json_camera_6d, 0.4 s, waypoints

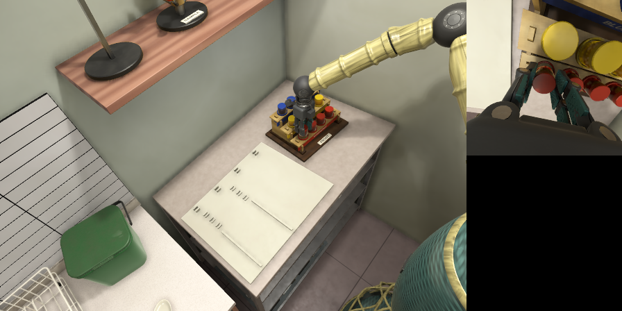R 315 -125 1317, 17 61 77, 75 -59 30, 36. Base. Camera 1123, -16 -61 -77
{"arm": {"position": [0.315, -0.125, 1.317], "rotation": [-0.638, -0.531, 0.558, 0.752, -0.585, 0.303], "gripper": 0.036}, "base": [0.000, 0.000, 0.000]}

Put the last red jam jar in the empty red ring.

{"arm": {"position": [0.316, -0.120, 1.325], "rotation": [-0.638, -0.533, 0.555, 0.752, -0.585, 0.303], "gripper": 0.032}, "base": [0.000, 0.000, 0.000]}
